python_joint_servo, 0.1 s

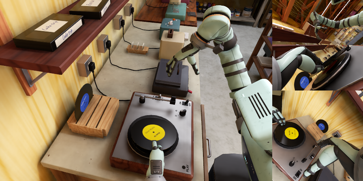R joints 170 77 -92 96 -111 131 -172, 449 -190 281, -18 0 -98, 98 0 -18, 81, tips 13 -10 103, 18 89 104, 3 90 105. L joints 65 46 -11 115 122 -54 -9, 520 33 115, 9 -82 -56, -11 55 -83, 2, tips 13 -28 105, 17 -42 105, 4 -44 105. Torso joints 74. Camera 547 379 678, 10 -74 -66, -99 -14 1
right.servo_j([2.965, 1.349, -1.601, 1.680, -1.937, 2.289, -3.008])
right.gripper.move(0.081)
right.move_thumb(0.013, -0.010, 0.103)
right.move_index(0.018, 0.089, 0.104)
right.move_middle(0.003, 0.090, 0.105)
left.servo_j([1.138, 0.804, -0.184, 2.010, 2.137, -0.943, -0.156])
left.gripper.move(0.002)
left.move_thumb(0.013, -0.028, 0.105)
left.move_index(0.017, -0.042, 0.105)
left.move_middle(0.004, -0.044, 0.105)
torso.move(0.074)

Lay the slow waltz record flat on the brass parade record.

left.servo_j([1.244, 0.890, -0.257, 1.992, 2.141, -1.014, -0.056])
left.gripper.move(0.007)
left.move_thumb(0.013, -0.026, 0.104)
left.move_index(0.017, -0.048, 0.105)
left.move_middle(0.005, -0.048, 0.105)
